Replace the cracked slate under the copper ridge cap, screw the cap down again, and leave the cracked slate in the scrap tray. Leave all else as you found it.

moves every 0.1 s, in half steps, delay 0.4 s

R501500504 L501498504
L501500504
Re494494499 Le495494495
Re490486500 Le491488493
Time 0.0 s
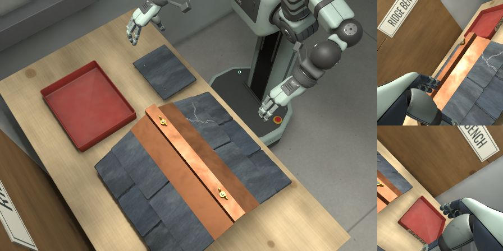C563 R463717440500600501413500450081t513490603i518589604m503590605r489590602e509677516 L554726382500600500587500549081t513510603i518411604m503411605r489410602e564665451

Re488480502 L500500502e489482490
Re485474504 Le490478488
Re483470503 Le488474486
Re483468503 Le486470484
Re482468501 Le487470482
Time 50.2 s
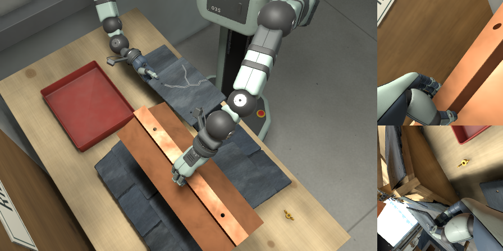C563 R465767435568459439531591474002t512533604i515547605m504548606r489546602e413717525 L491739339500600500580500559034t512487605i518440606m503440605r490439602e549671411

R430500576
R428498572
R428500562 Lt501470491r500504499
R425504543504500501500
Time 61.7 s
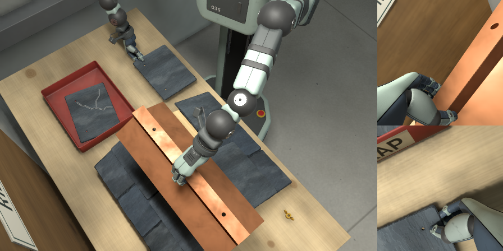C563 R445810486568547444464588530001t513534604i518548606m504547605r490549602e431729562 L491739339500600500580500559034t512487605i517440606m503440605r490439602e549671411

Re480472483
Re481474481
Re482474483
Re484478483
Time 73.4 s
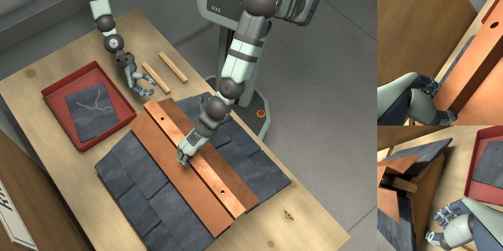C563 R460778432592526471461576447023t513522604i518557605m503557605r490557602e415694507 L494762360503600491581503558034t512487605i518440606m503440605r490439602e541666422

hold
hold
R506496501
hold
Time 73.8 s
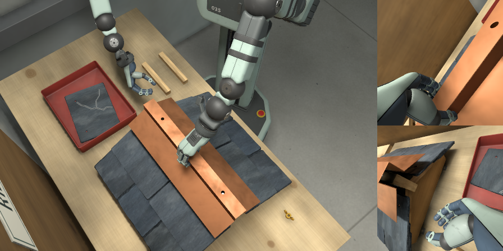C563 R459778432591531473460574446023t513522604i518557605m503557605r490557602e416692507 L494762360503600491581503558034t512487605i518440606m503440605r490439602e541666422

hold
hold
L504494501
L504498501498502498500
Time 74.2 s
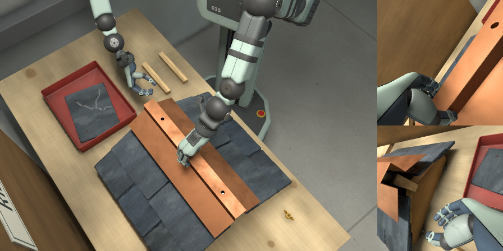C563 R460778432591530473460574446023t513522604i518557605m503557605r490557602e416692506 L494762360503600491581503558034t512487605i518440606m503440605r490439602e541666422

L504500501
L504500501
L504502503
L504502503
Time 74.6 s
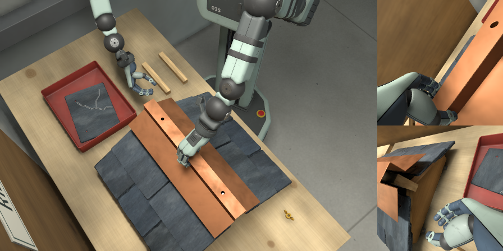C563 R460778432591530473460574446023t513522604i518557605m503557605r490557602e416692506 L494762360503599491582503558034t512487605i518440606m503440605r490439602e541666422

L504502503
L504500503
L502502502
L502502502
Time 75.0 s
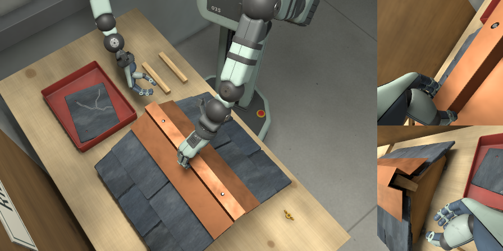C563 R460778432591530473460574446023t513522604i518557605m503557605r490557602e416692506 L494764360504599490582502557034t512487605i518440606m503440605r490439602e540667421

L503502505
L503500505
L504500503
L502496502
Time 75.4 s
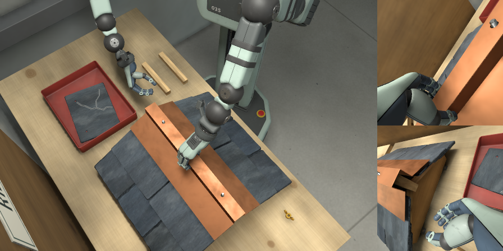C563 R460778432591530473460574446023t513522604i518557605m503557605r490557602e416692506 L494767360504599490582502557034t512487605i518440606m503440605r490439602e539669420

L504498503
hold
hold
R500498500498494514500t500496500i500503500m500503500r500503500 L504502503t500481496i500510498m500505499r500502500
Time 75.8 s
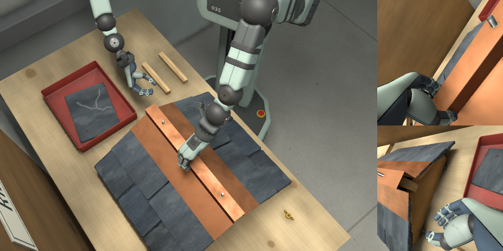C563 R460778432591530473460574446023t513522604i518557605m503557605r490557602e416692506 L494768360504599490582503557034t512487605i518440606m503440605r490439602e539670419

R496500499497486530500t500493500i500506500m500507500r500507500 Lt500497500i500502500m500501500r500501500
R496502497497484534500t500490500i500509500m500510500r500510500 L504500503t500501500i500499500m500499500r500499500
R499504494497484534500t500489500i500511500m500511500r500511500
R499506494497484534500t500491500i500509500m500509500r500509500 L504498503i500499500m500499500r500499500
R499506492497484534500m500505500r500505500 L504494501t500501500i500499500m500499500r500498500
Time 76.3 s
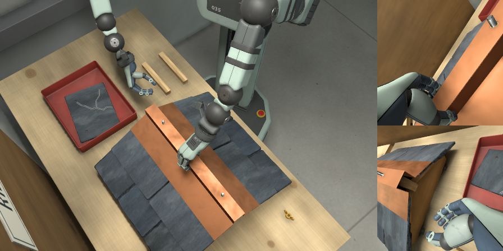C563 R460778432591534475458572445024t513521604i518558605m503557605r490558602e416691506 L494768360504599490582503557034t512487605i518440606m503440605r490439602e539670419

R500508490499484534500 L504486501t500504500i500496500m500496500r500496500
R500508488499484534500 L504476501t500505499i500493499m500493499r500493500
R500508488497484534500 L511460496t500505499i500491499m500491499r500491500
R500508490497484534500 L521448485t500502500i500494500m500494500
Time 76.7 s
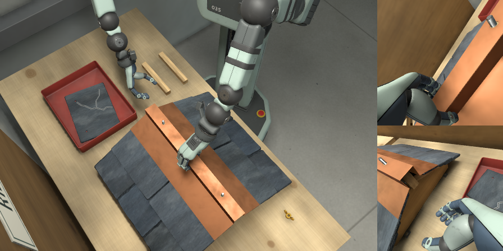C563 R458780431582556484448559438048t513510605i518569605m503570605r490570602e420685499 L494768360504599490582502557038t512489605i518438606m503438606r489438602e539670419

R502510490497484534500 L533452469502498502500
R502510488497484534500 L544462452506498503500t500499500
R502512488497484534500 L555474434508498503500
R502514488497484534500 L563484421510498504500
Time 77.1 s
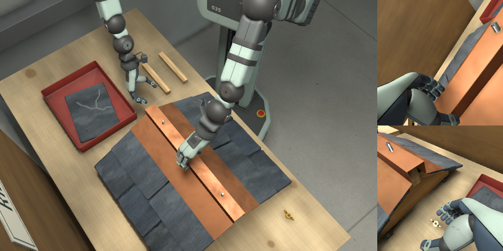C563 R457783429566575493443543430052t513507604i518572605m503571605r490572602e425679490 L494763359504599490582502557049t512493604i518431605m503431605r489431603e540667421

R504518488497484532500 L569488422509498505500
R505524491497486532500 L572488426509498505500
R509532491497486534500 L578492437
R511538492499484534500 L587498447
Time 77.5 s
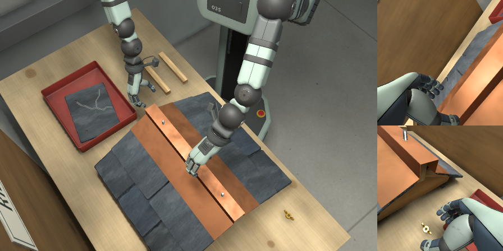C563 R455786426545589498443527422052t513507604i518572605m503571605r490572602e432676480 L503755349503600493581502558053t512493604i518428606m503428605r489428602e549666416

R511544492497484534500 L592500455
R513544492497486530500 L593502460
R509528495499492518500 L593504460
R502508500499496508500 L595504462
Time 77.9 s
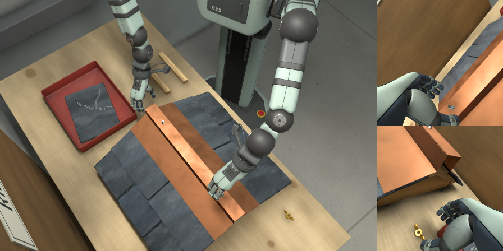C563 R456792424521598500448511415052t513507604i518572605m503571605r490572602e440678468 L519753332500600500580500559052t512493604i518428606m503428605r489428602e562672404

L590508467
L583516476
L574536493500498500500
L563556510
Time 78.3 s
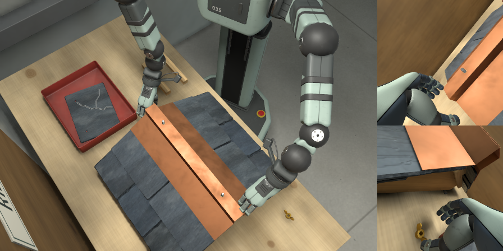C563 R457800421500600500456500410052t513507604i518572605m503571605r490572602e451685456 L539754322499600500581501559052t512493604i518428606m503428605r489428602e574678398

L555570525500498500500
L549578534
L547582536500498500500
L543582535
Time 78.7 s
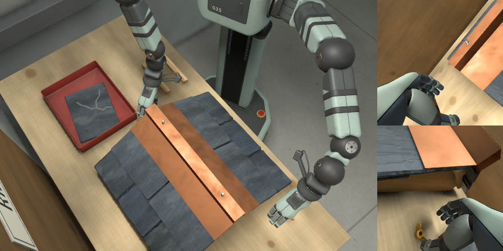C563 R457800422499600500457499410052t513507604i518572605m503571605r490572602e451686456 L558759316499600500580501560052t512493604i518428606m503428605r489428602e586686394

L536582528500498498500
L525582520
L511582510
L501576506
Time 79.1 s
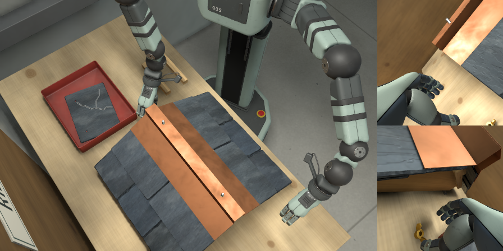C563 R457800422499600500457499410052t513507604i518572605m503571605r490572602e451686456 L570776322499600500579501561052t512493604i518428606m503428605r489428602e591692393

L499546504
hold
L499496504
hold
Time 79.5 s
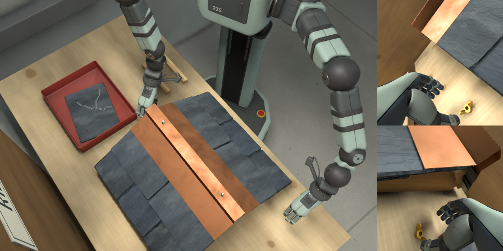C563 R457800421499600500457499410052t513507604i518572605m503571605r490572602e451686456 L576795326500600500579500562052t512493604i518428606m503428605r489428602e593703391

hold
hold
hold
hold
